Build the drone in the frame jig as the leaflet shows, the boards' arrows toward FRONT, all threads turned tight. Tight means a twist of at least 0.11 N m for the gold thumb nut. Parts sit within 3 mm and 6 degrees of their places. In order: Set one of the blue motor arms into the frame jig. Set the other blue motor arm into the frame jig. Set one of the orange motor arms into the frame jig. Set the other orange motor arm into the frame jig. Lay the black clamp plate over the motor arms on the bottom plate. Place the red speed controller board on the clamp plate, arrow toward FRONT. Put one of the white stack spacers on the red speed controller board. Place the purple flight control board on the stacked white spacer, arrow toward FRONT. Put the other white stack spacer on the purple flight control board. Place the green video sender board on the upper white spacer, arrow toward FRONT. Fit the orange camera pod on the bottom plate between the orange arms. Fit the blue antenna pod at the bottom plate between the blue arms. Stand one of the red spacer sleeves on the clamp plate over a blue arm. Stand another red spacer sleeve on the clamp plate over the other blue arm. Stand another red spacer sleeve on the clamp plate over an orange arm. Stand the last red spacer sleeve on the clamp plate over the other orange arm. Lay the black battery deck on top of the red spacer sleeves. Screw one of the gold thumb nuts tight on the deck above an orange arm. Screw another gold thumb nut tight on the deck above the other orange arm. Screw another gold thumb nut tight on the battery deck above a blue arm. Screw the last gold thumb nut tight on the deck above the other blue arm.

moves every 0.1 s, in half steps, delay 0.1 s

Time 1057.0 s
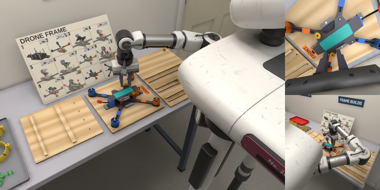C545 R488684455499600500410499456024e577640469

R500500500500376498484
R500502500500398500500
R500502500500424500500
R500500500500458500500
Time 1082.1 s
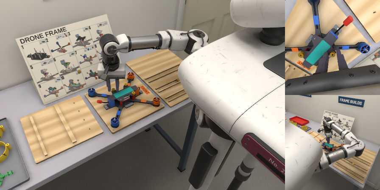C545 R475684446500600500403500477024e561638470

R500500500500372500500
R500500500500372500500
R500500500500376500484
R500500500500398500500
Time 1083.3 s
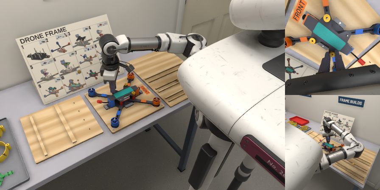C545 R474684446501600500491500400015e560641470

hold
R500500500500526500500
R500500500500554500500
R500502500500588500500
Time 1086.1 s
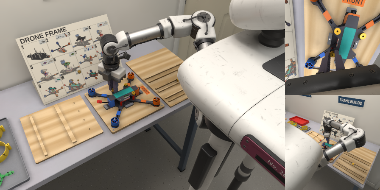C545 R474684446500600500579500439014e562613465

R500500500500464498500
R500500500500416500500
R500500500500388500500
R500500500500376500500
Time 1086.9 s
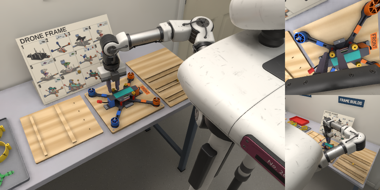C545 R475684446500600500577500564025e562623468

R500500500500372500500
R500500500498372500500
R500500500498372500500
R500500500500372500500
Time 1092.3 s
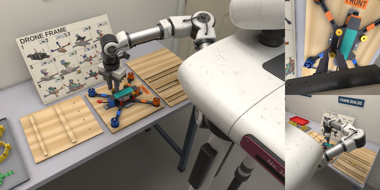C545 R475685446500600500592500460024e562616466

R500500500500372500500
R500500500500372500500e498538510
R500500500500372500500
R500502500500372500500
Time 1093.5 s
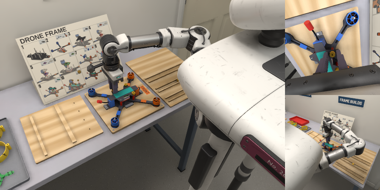C545 R475685446500600500436500577024e562633469

R500500498498372500500
R500500500498372500500
R498500500500372500500e496520501
R498500500500372500500
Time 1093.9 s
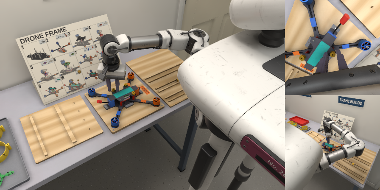C545 R475685446500600500401500487024e561637470

R500500498500372500500
R500500500500374500500
R500500500500378500485
R500500500500398500500
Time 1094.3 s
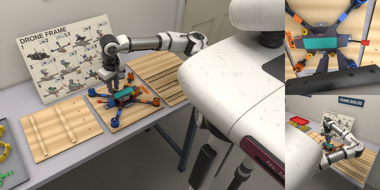C545 R475685446500600500447500415024e561640470

R500500500500424500500
R500500500500458498500
R500500500500484498500
R500500500500496500500
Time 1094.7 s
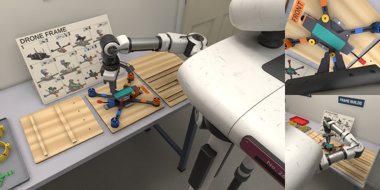C545 R475685446500600500489500401015e560641470

hold
R500500500500500500494
R500500500500502500504
hold
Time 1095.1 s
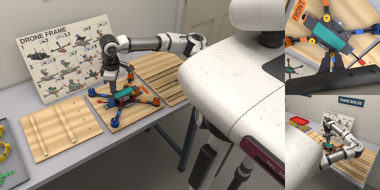C545 R475685446500600500491500400014e560641470

R500500500500500500500
hold
R500500500500504500500
R500500500500524500500
R500500500500552500500e498500500
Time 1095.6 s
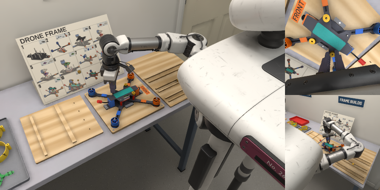C545 R475685446500600500488500401014e560641470

R500500500500586500500
R500500500500612500500
R500500500500624500500
R500500500500626500500
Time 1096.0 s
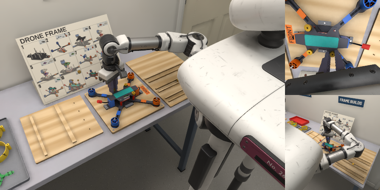C545 R475685446500600500432500427014e561639470

R500500500502628500500e504492501
R500500500502628500500
R500500500500628500500
R500500500500628500500
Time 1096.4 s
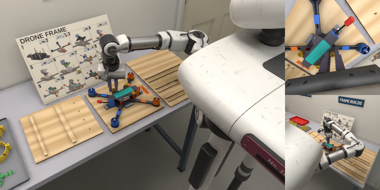C545 R475685446500600500402500518014e561636470

R500500500500628500500
R500502500502628500500
R500500500502628500500
R500500500500628500500
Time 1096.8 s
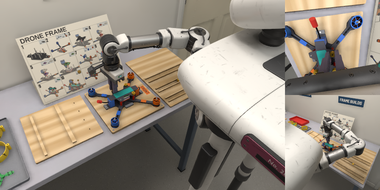C545 R475685446500600500443500582014e562633470

R500500500500628500500
R500500500500628500500
R500500502502626500500
R500500502502628500500
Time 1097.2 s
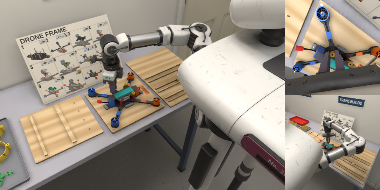C545 R475685446500600500528500596014e562629469

R500500502500628500500
R500502502500628500500
R500500502500628498500
R500500502502628498500
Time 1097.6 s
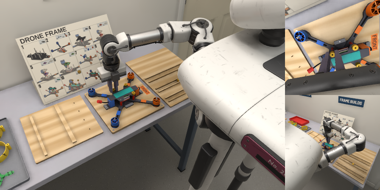C545 R474685446500600499592500538014e562623468

R500500502502628498500e500474492
R502500502502624500500
R502500502502602500500
R502500502502572500510
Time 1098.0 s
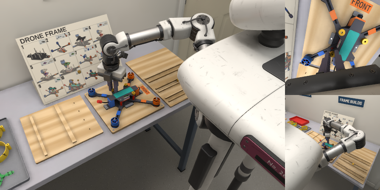C545 R474685446500600500585500448014e562616466

R502500502500518500500
R502500502500466500500
R500500500500420498500
R498500498500392498500
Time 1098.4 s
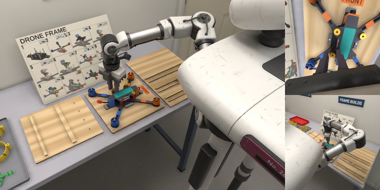C545 R475685446500600500591500459024e562616466

R498500498500378500500
R500502500500376500500
R500500500500376500500
R500500500498376500500e500534508
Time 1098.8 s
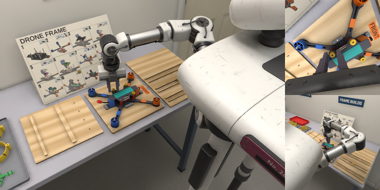C545 R474685446500600500591500543024e562622467

R500500500498378500500
R500500500500378500500
R500500500500376500500
R500500500500376500500
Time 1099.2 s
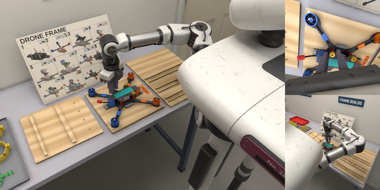C545 R475685446500600500527500596024e562628469

R500500500498376500500
R500500500498376500500
R500502500500378500500
R500500500500378500500e497526504
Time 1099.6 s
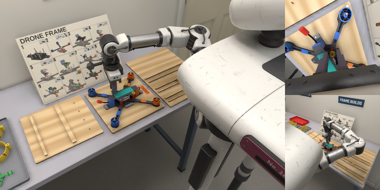C545 R475685446500600500444500583024e562632469

R500500500500376500500
R500500500498376500500
R500500500498376500500
R500500500500378500500
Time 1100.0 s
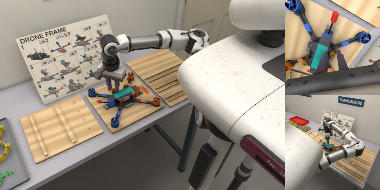C545 R475685446500600500401500511024e561636470

R498500500500376500500
R498500498500376500500
R500500500500376500500
R502500500500378500500e500522502
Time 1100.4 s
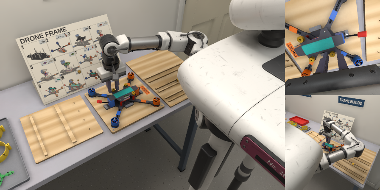C545 R474685446500600500427500432024e561639470

R500500500500378500500
R498502498498380500476
R500504500500400498500
R500500502500426500500
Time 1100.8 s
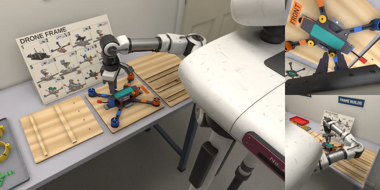C545 R475685446500600500498500400018e560642470

R500498500500460500500
hold
R500498500500498500500
hold
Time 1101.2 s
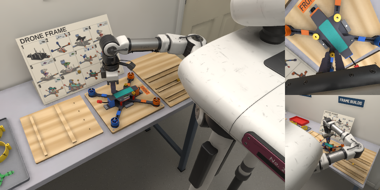C545 R475685446500600500516500401014e560642470

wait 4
R500496500
hold
hold
R500496500500546500500
R500496500500590500500
R502496500502614500500
R502498500502616498500
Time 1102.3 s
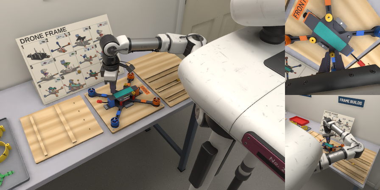C545 R474685446500600500477500403014e561640470

R500498500500616500500
R500498500500616500500
R500498500500616500500e500496500
R500498500500616500500
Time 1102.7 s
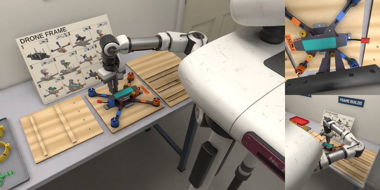C545 R475685446500600500413500450014e561638470

R500496500500616500500
R500496500502616500500
R500496500502616500500
R500496500502616500500
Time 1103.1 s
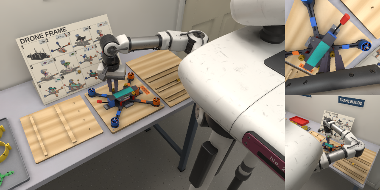C545 R475685446500600500404500528014e561636470

R502498500500616500500
R502498500500616500500
R500498500500618500500
R500496500502614500500
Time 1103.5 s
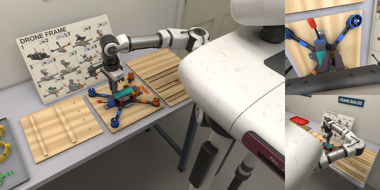C545 R475685446500600500455500589014e562632470

R500496500502592500500
R500496500500568500500e498492498
R500498500500556500500
R500498500500554500500
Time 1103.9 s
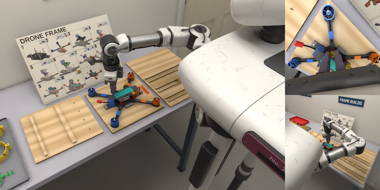C545 R475685446500600500513500599014e562630469

R500496500502554500500
R500496500500554500500
R500496500500554500500
R500498500500554500500
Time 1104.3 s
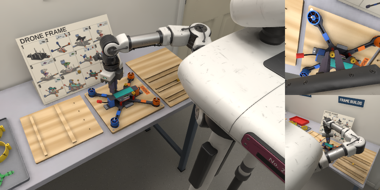C545 R475685446500600500549500587014e562628469

R500498500500554498500
R500498500500554498500e498494500
R500498500500552500500
R500498500502550500500
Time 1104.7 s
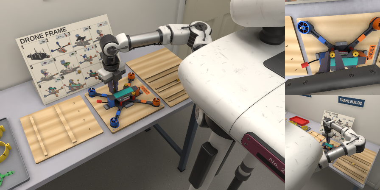C545 R475685446501600500575500566014e562627469

R500496500502540500500
R500496500500528500500
R500496500500520500500
R500496500500518500500
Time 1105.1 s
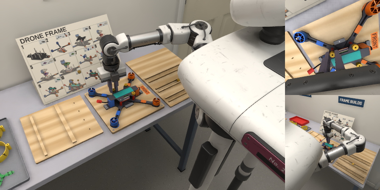C545 R475685446500600500590500543014e562626469

R500498500500518500500
R500498500500520500500
R500498500500520500500
R500498500500518500500
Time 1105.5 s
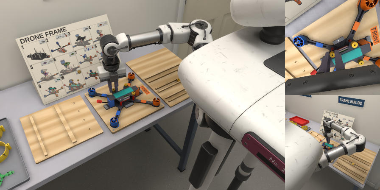C545 R475685446500600500595500530014e562625468

R500500500500494500500
hold
hold
hold
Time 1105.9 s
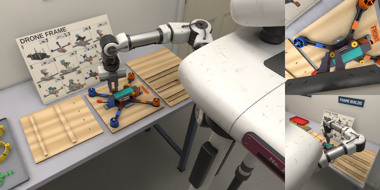C545 R474685446500600500595500531014e562625468

R500500500500500500500
R500500500500500500510
R500500500500500500509
hold
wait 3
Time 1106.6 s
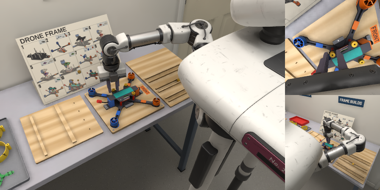C545 R474685446500600500595500531023e562625468

R502494500500498500500
R507480503500494500500
R524468511500482500500
R554470525500458500500
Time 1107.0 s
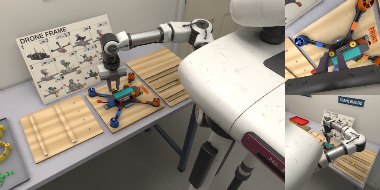C545 R476682447500600500593500536023e564623468

R585478537500434500500
R605490545500418500500
R613496548500412500500e619536484
R615500550498408500500
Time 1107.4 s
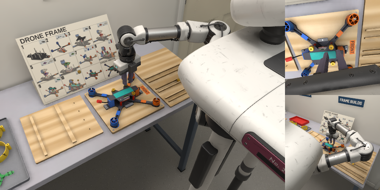C545 R496679455500600500563500578023e586627466

R615500550498408500500
R615500550500408500500
R617500551500406498500e607516449
R617500551500406498500e599500442
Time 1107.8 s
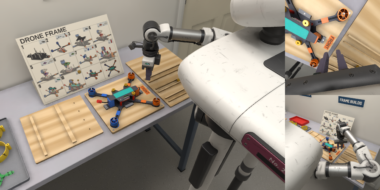C545 R520679466499600500503500600023e609634458

R615502550500408498500e593508438
R613504550500410500500e586498433
R605510547500414500500e574494435
R590520540500426500500
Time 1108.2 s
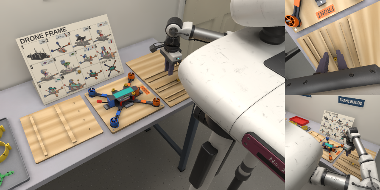C545 R543680475500600500444500583023e627633444

R568528529500444500500
R539532520500468498500
R517528507500486498500
hold
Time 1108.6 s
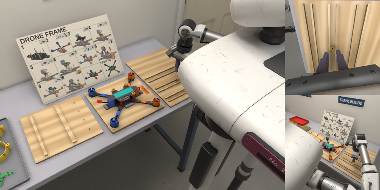C545 R552685480500600500424500565023e632638439

hold
R500500500500500500500
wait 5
R500502500
hold
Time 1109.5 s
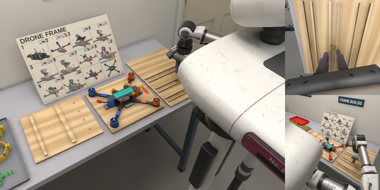C545 R552686480500600500424500565023e632638439

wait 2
R500502500
R500506500
R498510500
R498512500
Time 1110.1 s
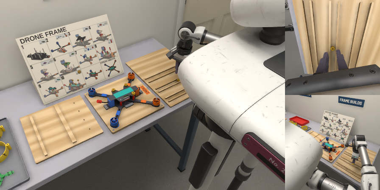C545 R552687480500600500424500565023e632639439

R500512500
R500512500
R500512500
R500512502
